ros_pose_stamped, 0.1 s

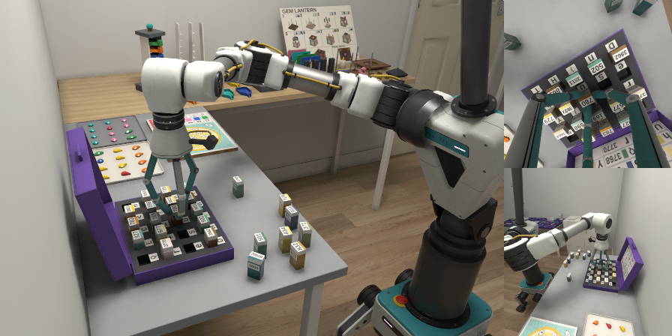R 731 -195 62, 0 0 -100, 90 44 0, 19, tips 0 -17 199, 13 8 198, -15 8 199. Base. Camera 947 534 594, -42 -76 -49, -88 47 3
pose: {position: {x: 0.7311, y: -0.1948, z: 0.0615}, orientation: {x: -0.527, y: -0.850, z: -0.001, w: 0.003}}
gripper: {position: 0.0195}
thumb: {thumb_x: 0.0000, thumb_y: -0.0168, thumb_z: 0.1986}
index: {index_x: 0.0129, index_y: 0.0079, index_z: 0.1985}
middle: {middle_x: -0.0145, middle_y: 0.0077, middle_z: 0.1990}
base: {forward: 0.0000, left: 0.0000, turn_left: 0.000}

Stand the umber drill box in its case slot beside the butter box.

pose: {position: {x: 0.7312, y: -0.1945, z: 0.0540}, orientation: {x: -0.527, y: -0.850, z: -0.001, w: 0.003}}
gripper: {position: 0.0040}
thumb: {thumb_x: 0.0000, thumb_y: -0.0103, thumb_z: 0.1966}
index: {index_x: 0.0068, index_y: 0.0038, index_z: 0.1965}
middle: {middle_x: -0.0060, middle_y: 0.0011, middle_z: 0.1952}
